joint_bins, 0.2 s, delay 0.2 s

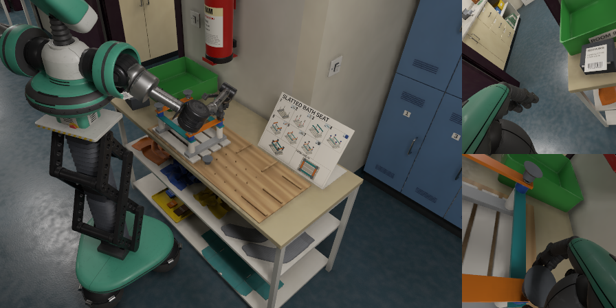R joints 0 61 -9 87 85 -52 -44, 438 -417 175, -1 -1 -100, 81 59 -1, 47, tips 15 16 124, 24 78 125, 6 78 125, -10 40 66, -21 39 59. L joints 28 121 -54 138 59 -26 54, 329 378 331, 0 0 -100, -100 -1 0, 96, tips 15 12 123, 21 -106 124, 4 -106 125, -13 -107 122, -28 -104 102. Torso joints 419. Base. Camera -978 -984 1220, 72 26 -65, 35 -94 2

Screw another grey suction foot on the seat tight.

176 110 101 82 120 72 50 125 128 128 128 128 128 128 128 128 128 128 128 128 128 128 128 128 128 128 128 128 128 128 255 128 128 128 128 128 128 128 128 128 128 128 128 128 128 128 128 128 128 128
